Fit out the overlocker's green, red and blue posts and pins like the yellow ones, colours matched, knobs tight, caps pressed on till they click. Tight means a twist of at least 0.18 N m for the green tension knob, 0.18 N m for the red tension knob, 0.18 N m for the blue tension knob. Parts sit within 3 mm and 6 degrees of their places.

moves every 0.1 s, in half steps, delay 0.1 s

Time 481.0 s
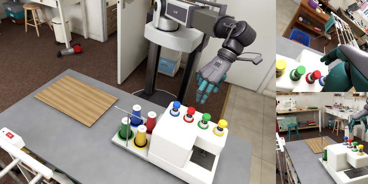C541 R569612384500600499425499434087t515495622i524597621m506599623r491532578l482532569e582567430

R494470534502486498500i500507498
R495482517
R497494505500498500500
hold
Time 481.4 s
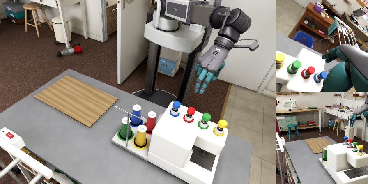C541 R569608389500600500429500429093t515490622i524603619m506605623r491532578l482532570e580563435

hold
hold
hold
hold
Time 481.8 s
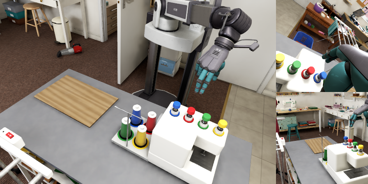C541 R569608389500600500429500429093t515490622i524604619m506605623r491532578l482532570e580563435

hold
hold
hold
hold
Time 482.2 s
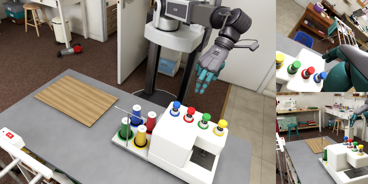C541 R569608389500600500429500429093t515490622i524604619m506605623r491532578l482532570e580563435

done
